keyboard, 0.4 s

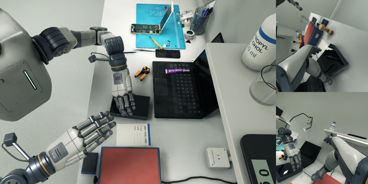R -98 552 246, 58 55 60, 56 -81 18, 96, tips 15 -25 115, 21 118 116, 4 119 118, -13 119 114, -28 116 93. L -17 720 446, 38 92 -5, 12 0 99, 96, tips 15 17 121, 21 -108 123, 4 -108 124, -13 -110 120, -28 -96 107. Camera 775, 3 83 56, 100 -4 0

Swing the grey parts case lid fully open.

R> d11 f10 w18 k13 q9 l2 L> d13 r28 w17 k9 q2 j7 x21 thumb 0 -13 1 index 0 16 0 middle 0 16 0 ring 0 17 1 little 1 17 3
